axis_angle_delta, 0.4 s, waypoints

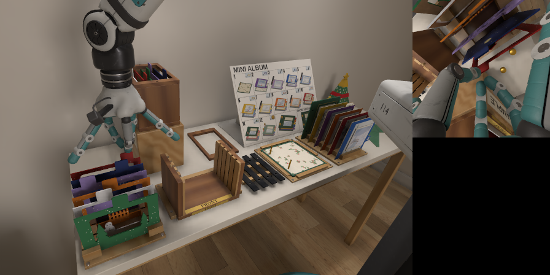R 678 -53 167, 0 0 -100, 61 -79 0, 10, tips 0 -14 146, 113 -37 129, 8 10 146, -7 10 146, -113 -37 129. Camera 422 385 486, 12 -85 -52, -98 -17 5

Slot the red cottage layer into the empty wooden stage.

position: 0.0 0.0 -2.8; rotation: 0.02 0.33 0.94 0.5; gripper: 1.2; thumb: 0.0 0.0 0.1; index: 0.0 0.0 0.0; middle: 0.1 0.1 0.1; ring: -0.1 0.1 0.1; little: 0.0 0.0 0.0
